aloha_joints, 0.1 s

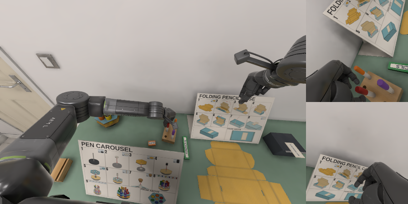R joints 99 67 -75 128 70 -102 79, 400 -301 401, 0 0 -100, 91 -42 0, 11, tips 15 28 124, 15 66 125, 6 43 74, -10 40 66, -21 39 60. L joints 74 20 -99 98 43 -52 53, 446 -54 122, 0 1 -100, -75 66 0, 15, tips 15 -26 124, 15 -68 126, 7 -43 75, -10 -40 66, -21 -39 59. Torso joints 397. Base. Head 5 46. Camera 72 5 690, 69 6 -72, 9 -100 0
[1.291, 0.341, -1.733, 1.704, 0.753, -0.910, 0.925, 0.15, 0.015, -0.026, 0.124, 0.015, -0.068, 0.126, 0.007, -0.043, 0.075, -0.010, -0.040, 0.066, -0.021, -0.039, 0.059, 1.732, 1.178, -1.304, 2.229, 1.218, -1.778, 1.375, 0.12, 0.015, 0.028, 0.124, 0.015, 0.066, 0.125, 0.006, 0.043, 0.074, -0.010, 0.040, 0.066, -0.021, 0.039, 0.060, 0.397, 0.000, 0.000, 0.000, 0.088, 0.803]

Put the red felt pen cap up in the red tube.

[1.292, 0.348, -1.732, 1.711, 0.754, -0.911, 0.924, 0.15, 0.015, -0.026, 0.124, 0.015, -0.067, 0.126, 0.006, -0.043, 0.075, -0.010, -0.041, 0.066, -0.021, -0.039, 0.059, 1.732, 1.178, -1.304, 2.229, 1.218, -1.778, 1.375, 0.11, 0.015, 0.028, 0.124, 0.015, 0.065, 0.125, 0.006, 0.043, 0.073, -0.010, 0.040, 0.066, -0.021, 0.039, 0.060, 0.397, 0.000, 0.000, 0.000, 0.088, 0.802]
